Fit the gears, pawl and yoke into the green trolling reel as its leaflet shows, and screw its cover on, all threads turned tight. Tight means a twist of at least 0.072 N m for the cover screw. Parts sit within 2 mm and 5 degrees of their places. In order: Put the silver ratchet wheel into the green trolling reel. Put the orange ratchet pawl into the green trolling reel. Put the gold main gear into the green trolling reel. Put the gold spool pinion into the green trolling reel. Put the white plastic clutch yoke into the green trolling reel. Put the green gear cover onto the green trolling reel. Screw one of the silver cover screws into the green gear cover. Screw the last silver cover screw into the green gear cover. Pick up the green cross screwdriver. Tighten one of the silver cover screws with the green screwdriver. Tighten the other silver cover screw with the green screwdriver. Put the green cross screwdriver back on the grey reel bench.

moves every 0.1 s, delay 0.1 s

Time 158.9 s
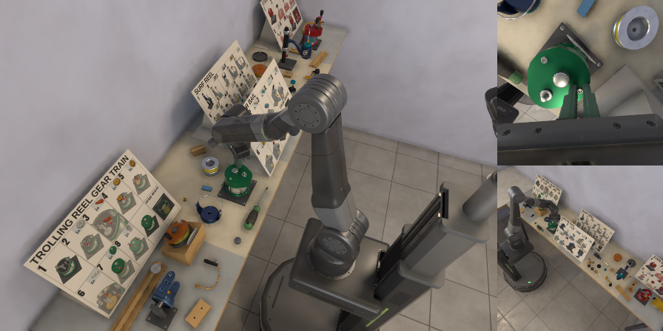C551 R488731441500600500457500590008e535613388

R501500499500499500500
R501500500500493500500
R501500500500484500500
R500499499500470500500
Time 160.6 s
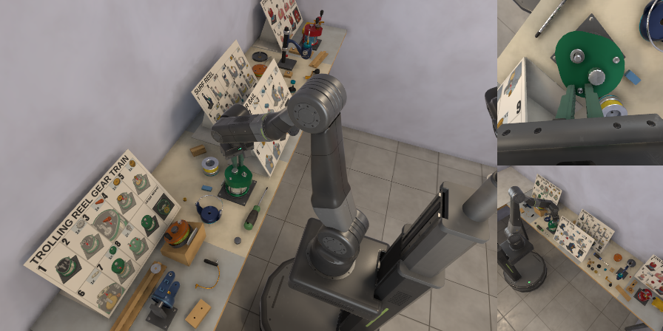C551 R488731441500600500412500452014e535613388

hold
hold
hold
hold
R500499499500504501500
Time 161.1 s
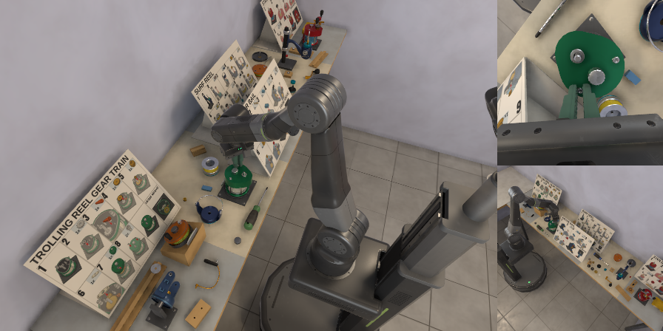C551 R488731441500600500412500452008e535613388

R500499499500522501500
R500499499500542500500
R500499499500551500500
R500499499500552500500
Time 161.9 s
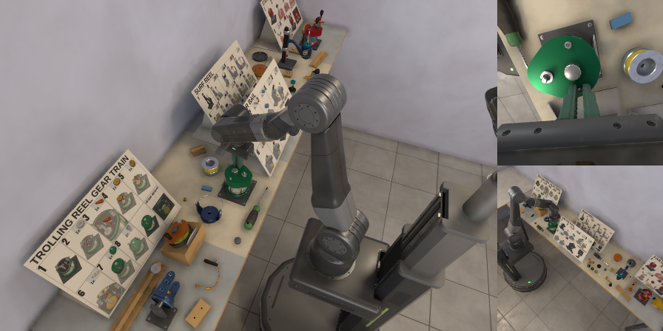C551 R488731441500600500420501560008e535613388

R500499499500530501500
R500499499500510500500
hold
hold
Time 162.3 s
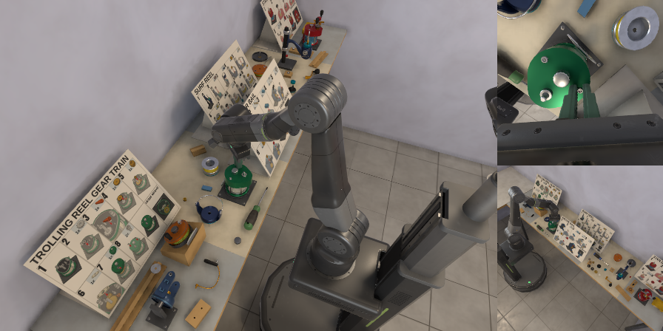C551 R488731441500600500457501590008e535613388

R500499499500500500510
R500499499500500500506
hold
hold
R500499499500498501500
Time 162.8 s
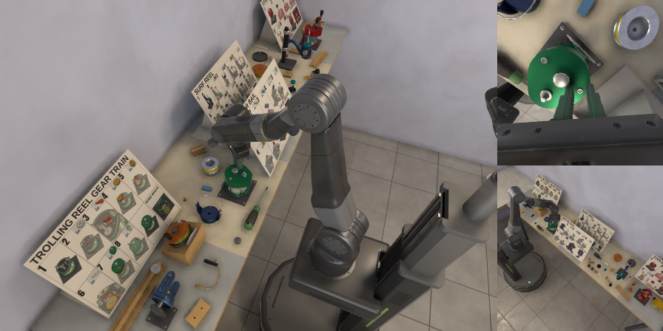C551 R488731441500600500457501590015e535613388

R501500499500492501500
R501500500500484500500
R501499500500471500500
R501499499500458500500
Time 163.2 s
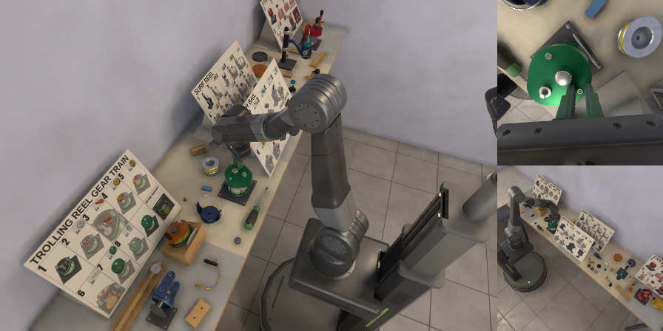C551 R488731441500600500440500580014e535613388

R501500499501453500500
R500500499501452500500
R500499499500452500500
R500499500500452500500
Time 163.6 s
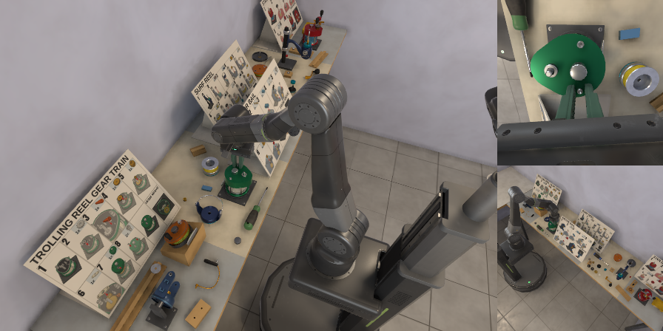C551 R488731441500600500402500521014e535613388

R501499500500452500500
R501500499500455500500
R501500499500473500500
R500499499500491500500
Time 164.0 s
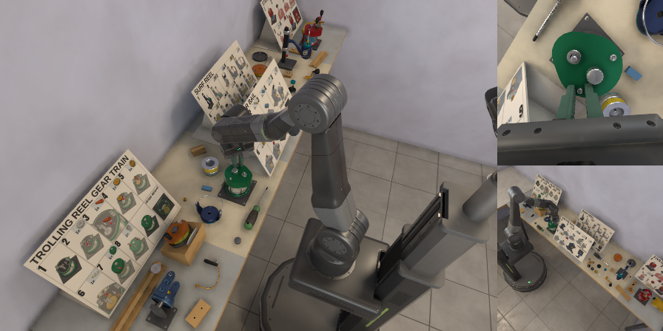C551 R488731441500600500411500455014e535613388

R500499500
hold
R501500499500501500486
hold
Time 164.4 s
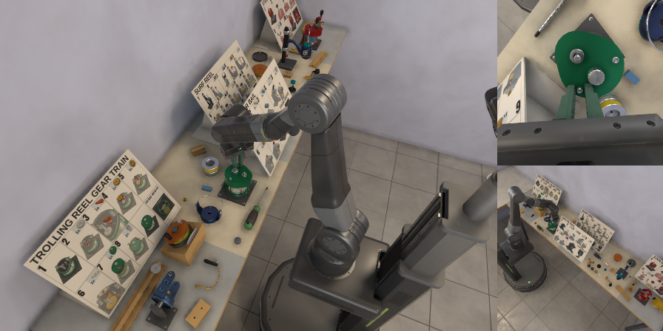C551 R488731441500600500412500452014e535613388

R501499499500500500500
hold
hold
hold
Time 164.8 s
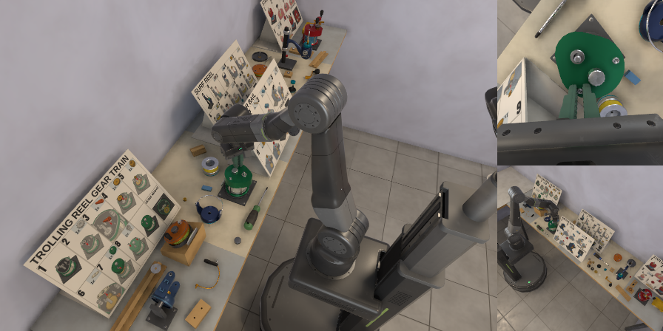C551 R488731441500600500412500452008e535613388

R500499500500504500500
R500499500500522500500
R500499500500542500500
R500499500500551500500
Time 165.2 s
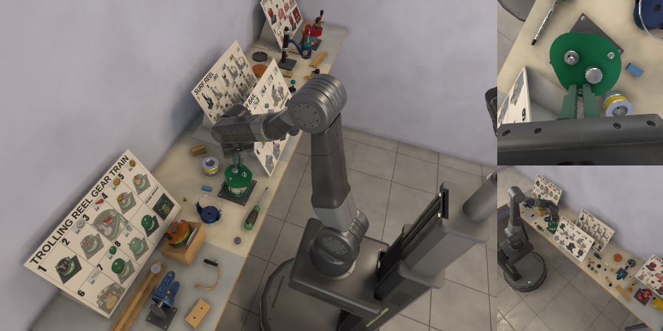C551 R488731441500600499401500484008e535613388

R500499500500552500500
R500499500501552500500
R500499500501552500500
R500499500500552501500
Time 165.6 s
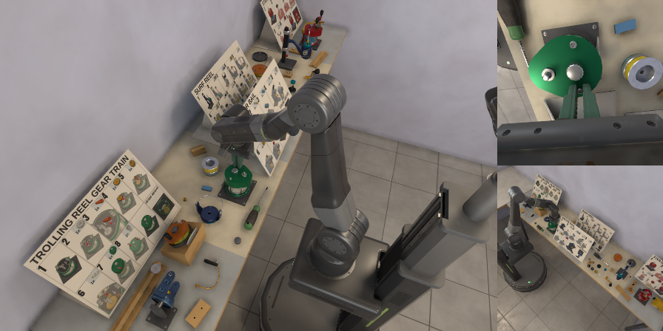C551 R488731441501600500420501560008e535613388

R500499500500549501500
R500499500501530500500
hold
R500499499500501500500
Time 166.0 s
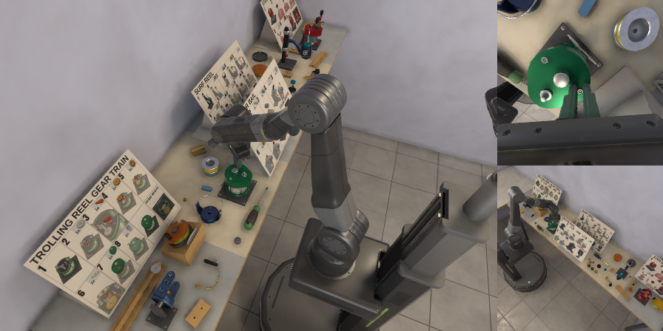C551 R488731441500600500456500590008e535613388

hold
R500499499500500500510
R500499500500500500506
hold
hold
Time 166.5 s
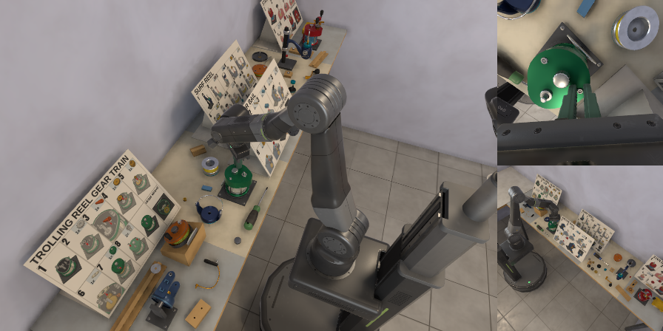C551 R488731441500600500457500590018e535613388

hold
hold
R501500499500498501500
R501499499500492501500
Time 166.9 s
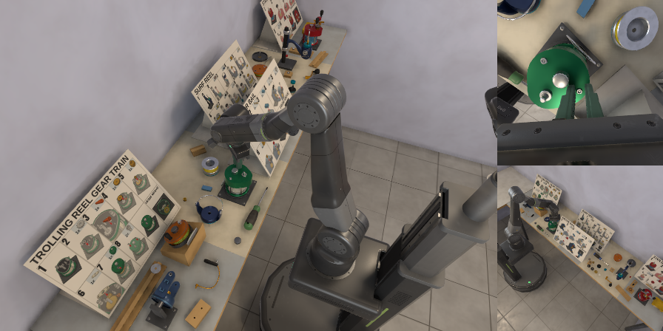C551 R488731441500600500456500590014e535613388

R501499499500484500500
R501499499500471500500
R501500499500458500500
R501500499501453500500
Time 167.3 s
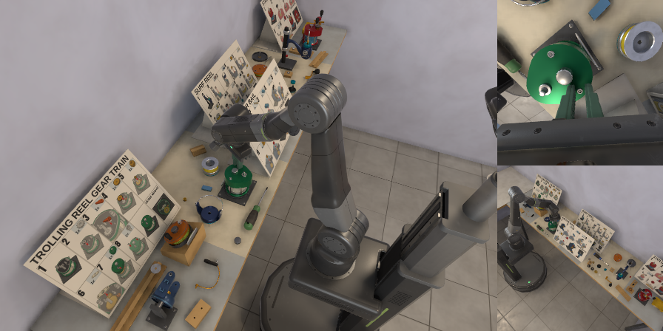C551 R488731441500600500434500575014e535613388

R500500500501452500500
R500499500500452500500
R501499500500452500500
R501499499500452500500
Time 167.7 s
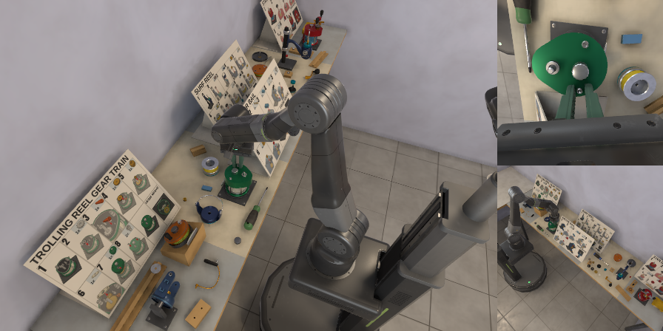C551 R488731441500600500401500512014e535613388

R501499499500455500500
R500500499500472500500
hold
R500499499500499500500
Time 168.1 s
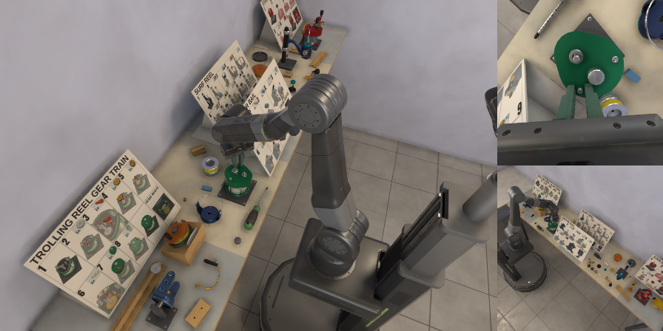C551 R488731441500600500412500452014e535613388

R501499500
hold
hold
hold
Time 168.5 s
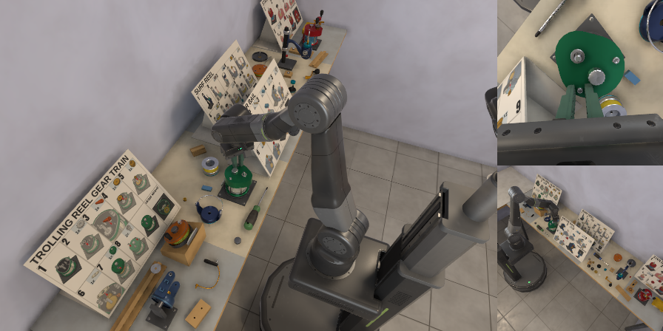C551 R488731441500600500412500452014e535613388

R500499499500500500486
hold
hold
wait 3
R501500499500512500500
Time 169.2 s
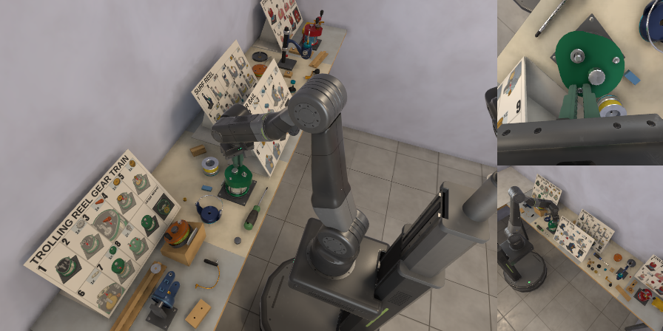C551 R488731441500600500412500452008e535613388

R501500499500534500500
R500500499500548500500
R500500499500552500500
R500500499500552500500
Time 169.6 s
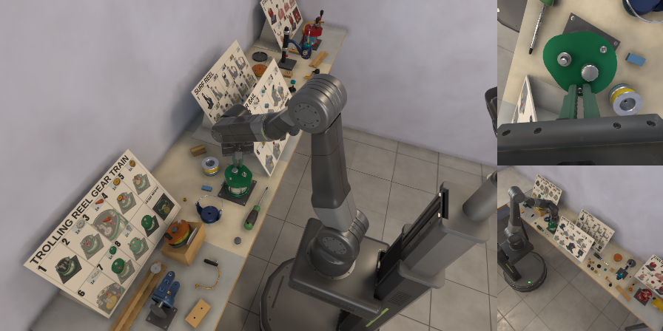C551 R488731441500600500400500494008e535613388

R500500499500552500500
R500500499500552500500
R500499499500552500500
R500499499500540501500
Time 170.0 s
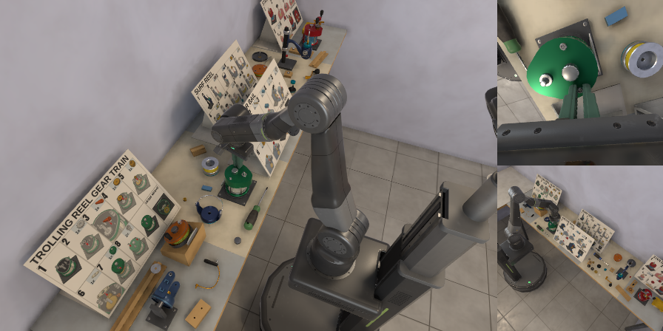C551 R488731441501600500434501575008e535613388

R500499499500519501500
hold
hold
R500499499500500500510
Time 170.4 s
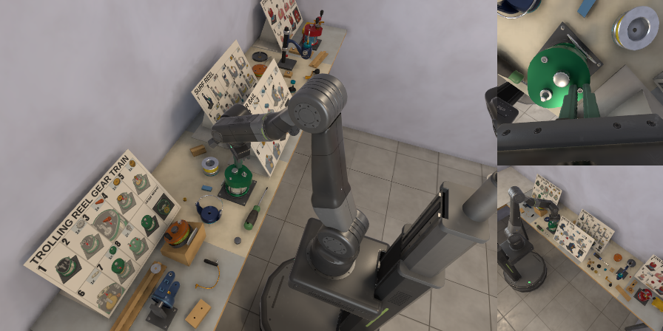C551 R488731441500600500456500590008e535613388

R500499499500500500506
hold
hold
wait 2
R501500500500499500500
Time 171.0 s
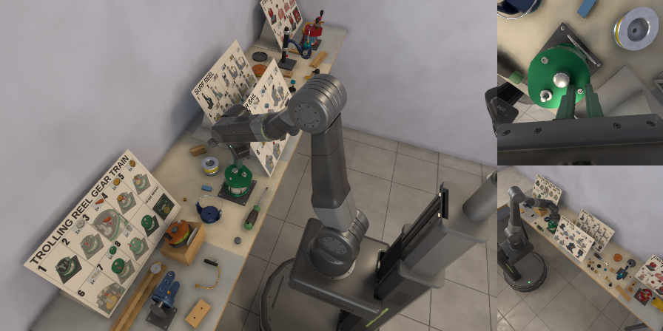C551 R488731441500600500456500590014e535613388

R501500500500493500500
R500500499500484500500
R500499499500470500500
R501499499500458500500
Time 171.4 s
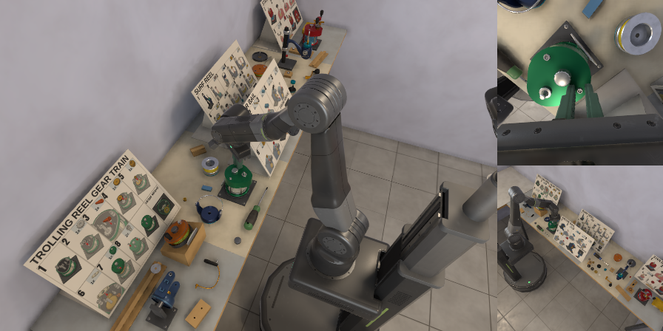C551 R488731441500600500440501580014e535613388

R501499499500453501500
R501500500500452501500
R501500500500452500500
R500499499501452500500
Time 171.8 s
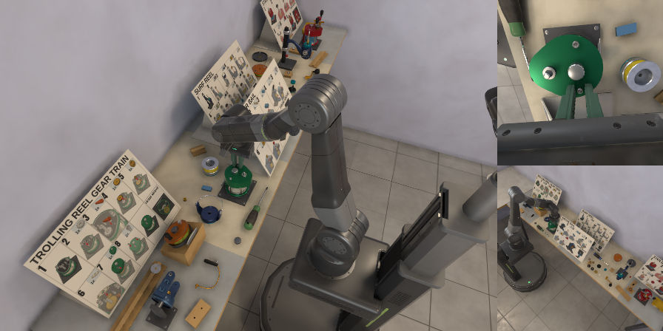C551 R488731441500600500405500530014e535613388

R500499499501452500500
R501499499500456500500
R501500500500473500500
R501500500500491500500
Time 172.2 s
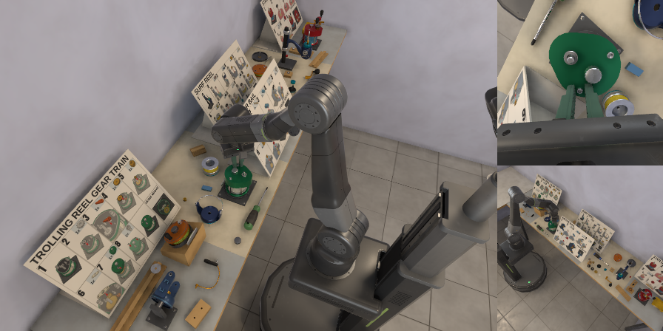C551 R488731441500600500409500459014e535613388

hold
R500499499
R500499499500500500486
hold
hold
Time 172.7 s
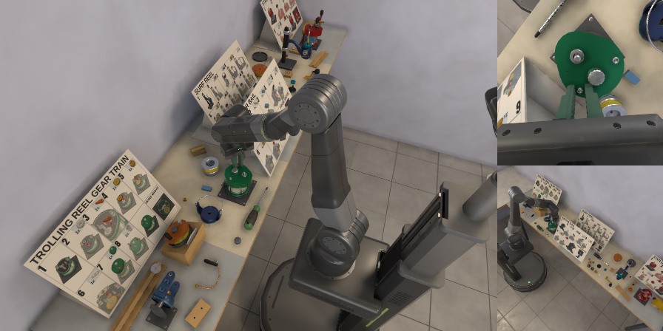C551 R488731441500600500412500452014e535613388

hold
hold
hold
R500499499500504500500
R500499499500523500500
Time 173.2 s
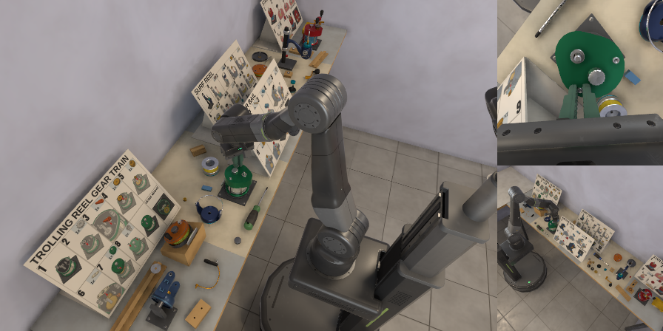C551 R488731441500600500412500452008e535613388

R500499499500543500500
R500499499500551500500
R500499499500552500500
R500499499500552500500
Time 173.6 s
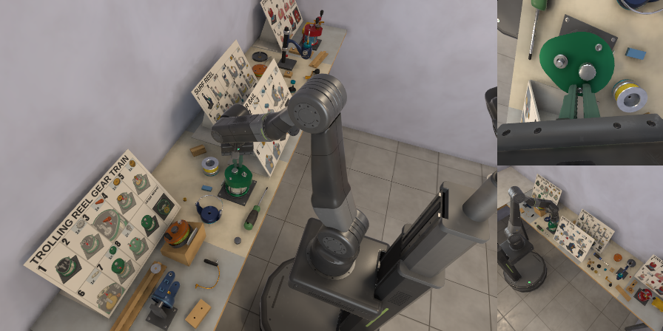C551 R488731441500600500400500505008e535613388

R500499499500552501500
R500499499500552501500
R500499499500549500500
R500499499500530500500
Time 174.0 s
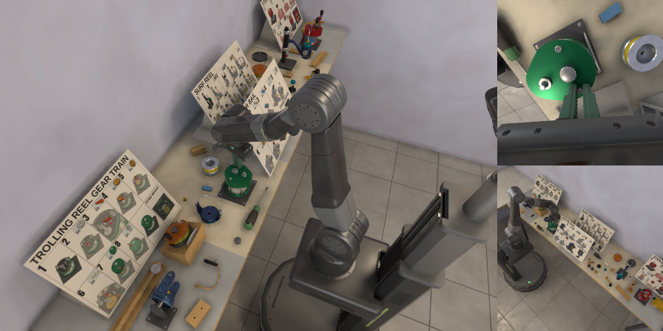C551 R488731441500600500434500575008e535613388

R500499499500510500500
hold
hold
R500499499500499501510
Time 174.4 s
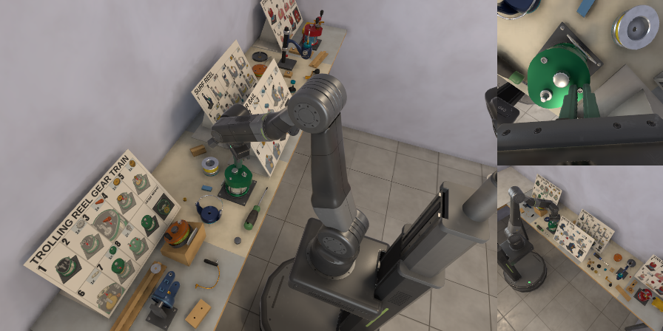C551 R488731441500600499457501590008e535613388

R500499499500499501506
hold
R500499499500500500500
hold
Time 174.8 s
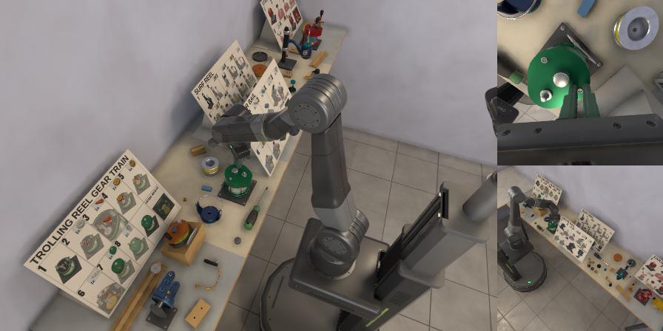C551 R488731441500600499457500590008e535613388

hold
R501500500500499500500
R501500500500493500500
R501499499501484500500
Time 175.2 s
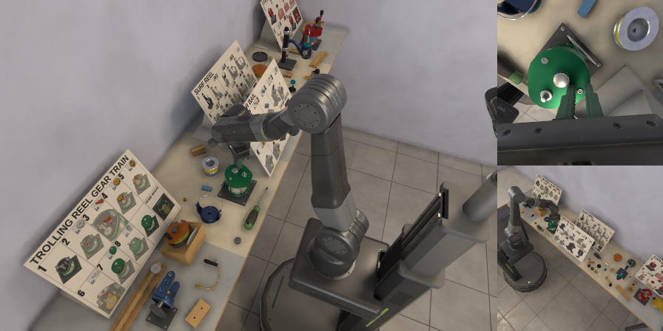C551 R488731441500600499456501590014e535613388

R501499499501470500500
R500499499500458500500
R500500500500453500500
R501500500500452500500
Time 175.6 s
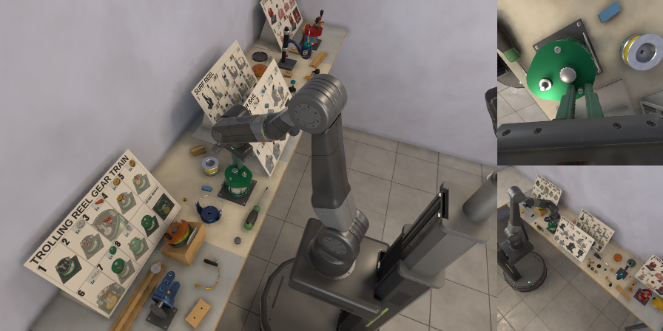C551 R488731441500600500417500555014e535613388

R501500499500452500500
R500499499500452500500
R500499499500452500500
R501499499500455500500
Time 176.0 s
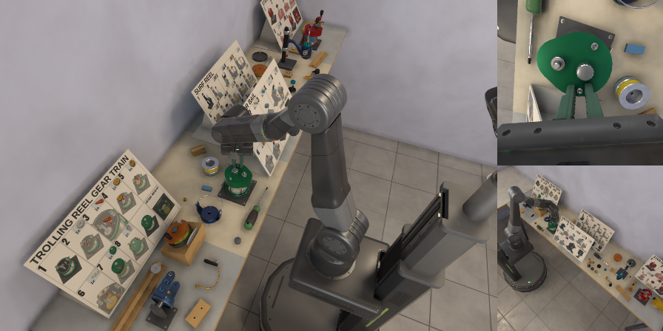C551 R488731441500600500400500494014e535613388

R501499500500472500500
hold
R501500499500499500500
hold
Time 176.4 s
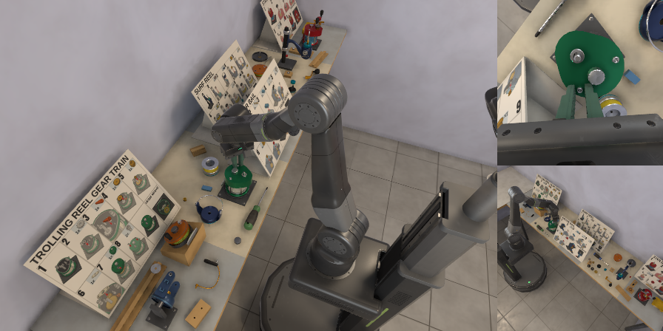C551 R488731441500600500412500452014e535613388

R500499499500500500486
hold
hold
hold
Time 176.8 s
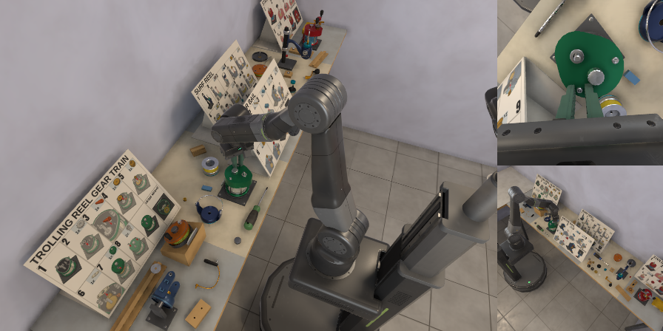C551 R488731441500600500412500452011e535613388

R500500499500504500500
R500500499500523500500
R500500499500542500500
R500500499500550500500
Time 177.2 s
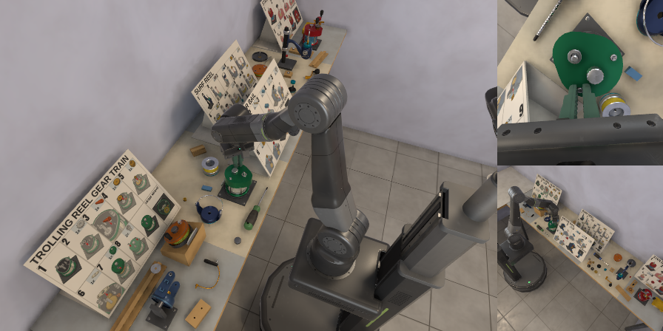C551 R488731441500600500406500466008e535613388

R500500499500552500500
R500500499500553501500
R500500499500552501500
R500500499500552500500
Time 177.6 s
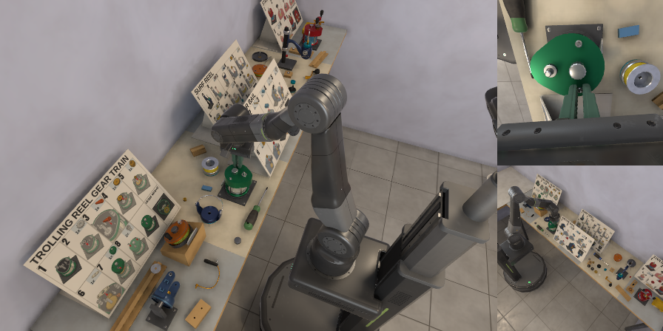C551 R488731441500600500410500543008e535613388

R500500499500549500500
R500500499500530500500
hold
hold
